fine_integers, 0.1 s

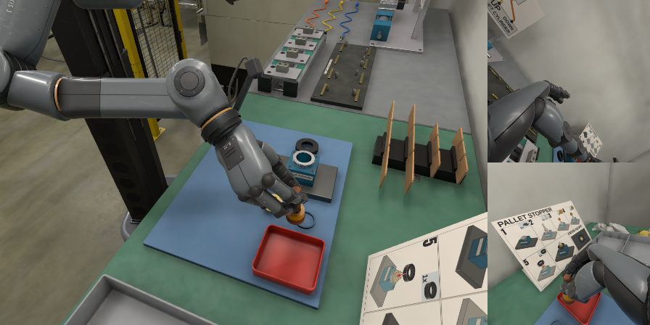R 483 -547 1021, 70 9 -71, 12 -99 -1, 8, tips 17 34 123, 25 59 124, 6 59 124, -13 42 57. L 424 214 1154, 4 -99 16, -100 -4 0, 96, tips 17 13 122, 29 -106 124, 6 -107 125, -18 -107 121. Base. Camera 445 -858 1379, -9 72 -69, 99 10 -3
48262,-54692,102057,-28550,-1632,-11694,843,1675,3376,12290,2457,5877,12434,560,5861,12355,-1347,4200,5701,42372,21410,115424,11119,-10703,13144,9600,1685,1262,12196,2906,-10595,12350,560,-10687,12460,-1799,-10704,12098,0,0,0

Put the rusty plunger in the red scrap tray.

47753,-57839,99845,-28898,-693,-11846,0,1880,4784,11835,2361,5028,12141,560,5216,12076,-1325,4122,5767,42359,21409,115435,11117,-10705,13143,9600,1683,1261,12196,2905,-10594,12350,560,-10686,12460,-1799,-10705,12098,-4,-1,-1
